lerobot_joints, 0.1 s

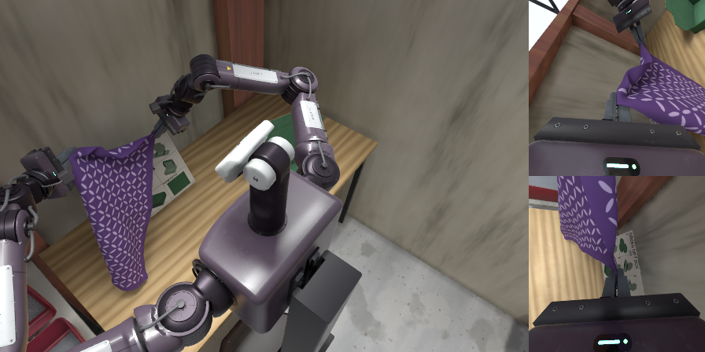R joints 107 47 -81 103 -72 4 60, 574 -98 1326, 47 40 -79, 87 -10 47, 2. L joints 93 72 -68 109 -37 21 20, 569 144 1437, 53 -80 -28, -39 6 -92, 2. Torso joints 887. Base. Camera -177 302 2073, 40 -50 -77, -77 -64 1
{"right_j1.pos": 106.6, "right_j2.pos": 46.8, "right_j3.pos": -80.7, "right_j4.pos": 102.5, "right_j5.pos": -71.6, "right_j6.pos": 4.0, "right_j7.pos": 60.2, "right_grip.pos": 2, "left_j1.pos": 92.9, "left_j2.pos": 71.5, "left_j3.pos": -68.2, "left_j4.pos": 109.5, "left_j5.pos": -37.2, "left_j6.pos": 21.4, "left_j7.pos": 20.1, "left_grip.pos": 2, "t1.pos": 887.3, "forward.pos": 0.0, "left.pos": 0.0, "turn_left.pos": 0.0}

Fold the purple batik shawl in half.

{"right_j1.pos": 117.0, "right_j2.pos": 42.9, "right_j3.pos": -88.4, "right_j4.pos": 99.7, "right_j5.pos": -75.0, "right_j6.pos": 4.3, "right_j7.pos": 61.0, "right_grip.pos": 4, "left_j1.pos": 91.7, "left_j2.pos": 71.9, "left_j3.pos": -68.5, "left_j4.pos": 110.7, "left_j5.pos": -33.9, "left_j6.pos": 17.4, "left_j7.pos": 19.4, "left_grip.pos": 0, "t1.pos": 886.1, "forward.pos": 0.0, "left.pos": 0.0, "turn_left.pos": 0.0}
